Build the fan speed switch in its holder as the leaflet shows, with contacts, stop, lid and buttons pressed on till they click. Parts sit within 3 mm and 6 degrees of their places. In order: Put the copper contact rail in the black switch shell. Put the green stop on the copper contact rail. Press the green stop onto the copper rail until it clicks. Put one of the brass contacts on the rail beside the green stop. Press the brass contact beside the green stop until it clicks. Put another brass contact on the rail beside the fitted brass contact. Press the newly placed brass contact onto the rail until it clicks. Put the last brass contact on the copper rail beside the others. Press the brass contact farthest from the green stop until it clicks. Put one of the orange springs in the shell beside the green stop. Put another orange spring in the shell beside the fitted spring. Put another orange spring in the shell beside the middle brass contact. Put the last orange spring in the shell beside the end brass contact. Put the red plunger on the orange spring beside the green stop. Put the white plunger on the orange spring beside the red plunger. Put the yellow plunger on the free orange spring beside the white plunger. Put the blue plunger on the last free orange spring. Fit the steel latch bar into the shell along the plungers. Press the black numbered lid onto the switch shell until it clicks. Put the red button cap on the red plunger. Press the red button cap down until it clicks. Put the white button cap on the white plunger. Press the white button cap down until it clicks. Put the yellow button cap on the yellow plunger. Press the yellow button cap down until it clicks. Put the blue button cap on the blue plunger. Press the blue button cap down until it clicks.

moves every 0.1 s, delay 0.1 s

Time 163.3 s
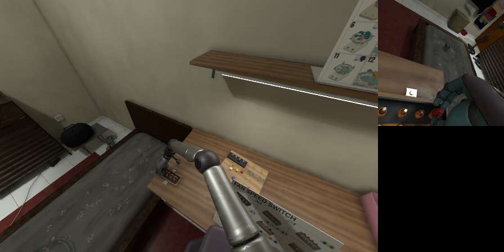C544 R456714358500600500418500443018t515531624i524563625m506563626r490540563l478541556e520614317

R511469501m500501500r500500502e506474499
R524466504r500500502l500500501e515469500
R544473509500501500500l501498502e527471503
R561482513
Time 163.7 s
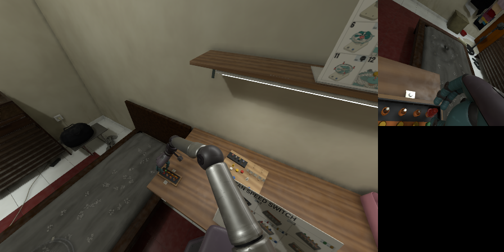C544 R460704359500600500418500443020t515530624i524564625m506564626r490540566l478541558e522606317

R573491515500502500500l500499501
R577496515
R578498513500502500500
R579499512l501500500
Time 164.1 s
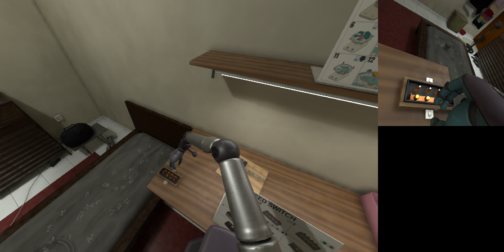C544 R483702364500600500417500445020t515530624i524564625m506564626r490540566l478539560e535599319

R579499511500502500500
R579500510
R579500509500502500500e537500499
R580499508
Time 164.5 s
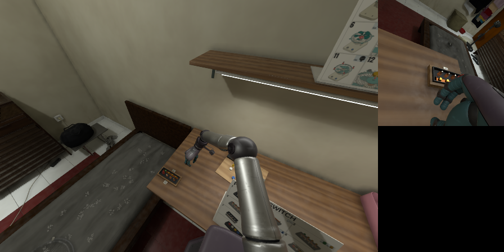C544 R509702368499600500416500446020t515530624i524564625m506564626r490540566l479539560e550597319

R580499507500502499500
R580499507
R580500506500502499500
R580500505
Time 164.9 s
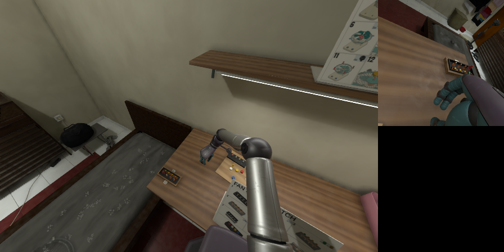C544 R535702371500600500415500448020t515530624i524564625m506564626r490540566l479539560e563597319

R580499504500502500500
R580499502
R580499498500502500500
R580499495
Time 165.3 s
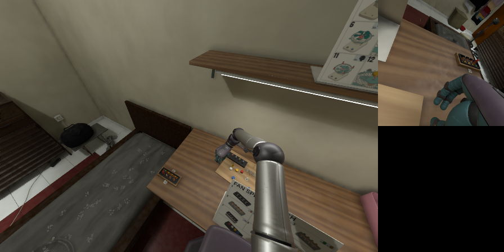C544 R565702373500600500413500450020t515530624i524564625m506564626r490540566l479539560e578603316

R579499488500502500500
R576499481
R565500468500502500500e528495485
R553501457e526481482
